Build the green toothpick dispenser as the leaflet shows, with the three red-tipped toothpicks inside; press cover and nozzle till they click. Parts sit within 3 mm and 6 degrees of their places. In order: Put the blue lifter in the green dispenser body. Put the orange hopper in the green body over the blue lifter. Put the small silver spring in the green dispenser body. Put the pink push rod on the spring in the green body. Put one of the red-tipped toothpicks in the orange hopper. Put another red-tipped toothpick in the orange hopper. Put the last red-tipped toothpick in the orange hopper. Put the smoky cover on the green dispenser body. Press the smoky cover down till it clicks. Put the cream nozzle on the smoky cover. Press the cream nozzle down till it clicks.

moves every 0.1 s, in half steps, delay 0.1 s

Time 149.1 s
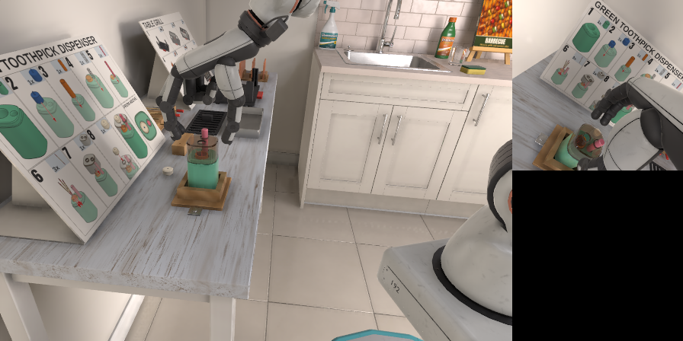C529 R476560399495600500401495509072t521519677i534613678m509613678r486558593l470556584e595463347

R500478500
R500488500
hold
hold
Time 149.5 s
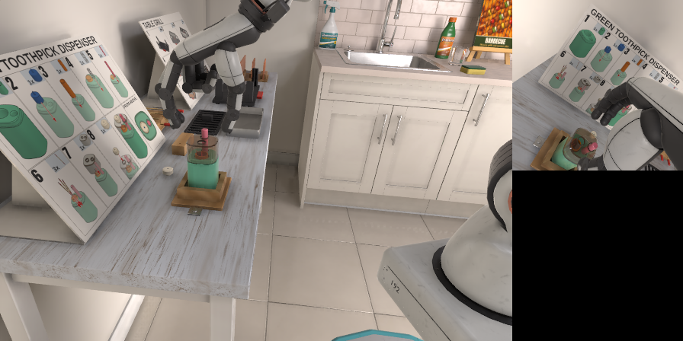C529 R476556399495600500401495509071t521520677i534613678m509613678r486557594l470555584e596463347

hold
R501494501497490494500t500506500i500495500m500494500
R501490501496480490500t500511500i500489500m500488500
R499494501496476487500t500512500i500488500m500488500
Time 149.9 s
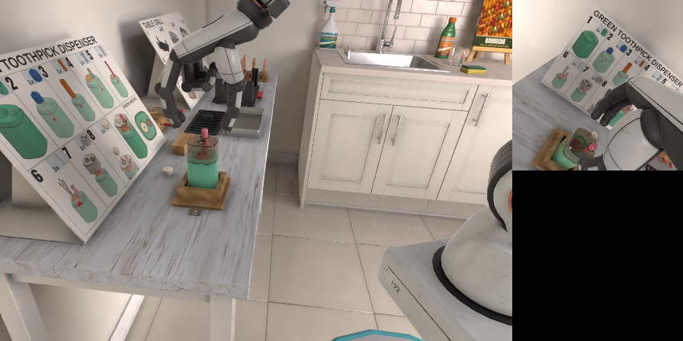C529 R476555399500600498400500499055t522527677i534605678m509604678r486557594l470555584e593463349

R497500500498476489500t500511500i500488500m500487500
R497502500496484493500t500510500i500489500m500487500
Rt500510500i500488500m500489500
Rt500510500i500495500
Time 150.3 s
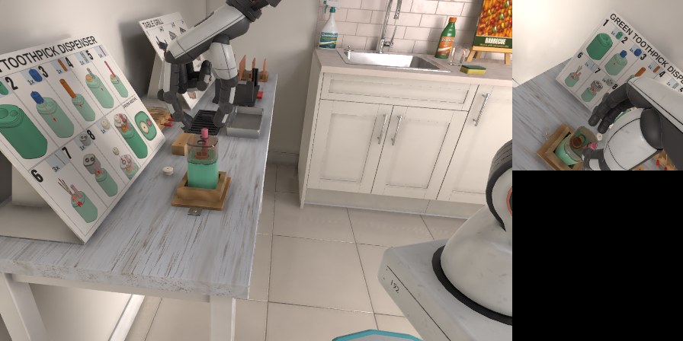C529 R476555399505600497401505490031t522539677i534592678m509590678r486557594l470555584e588464353

Rt500504500i500495500
Rt500504500
R501502501t500505498i499496499m500496498r500500499l500500499
R500512500t500503499i499499500m500498499l501500500
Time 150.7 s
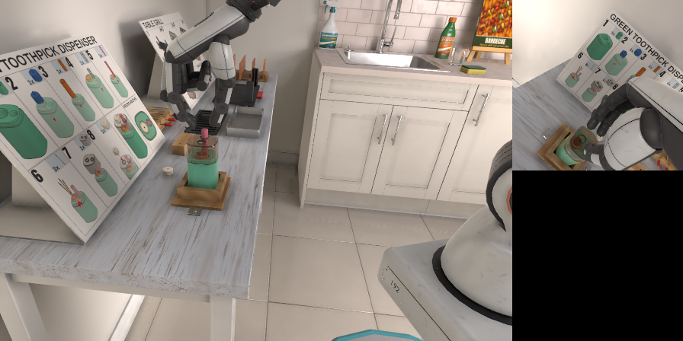C529 R476555399505600497401504490020t522546676i534587678m509587678r486557594l470555584e588464353

R500524500503500500500t499500500m500501500r499500500l500500501
R500526500m500502501l500500501
R501522499
R501518499
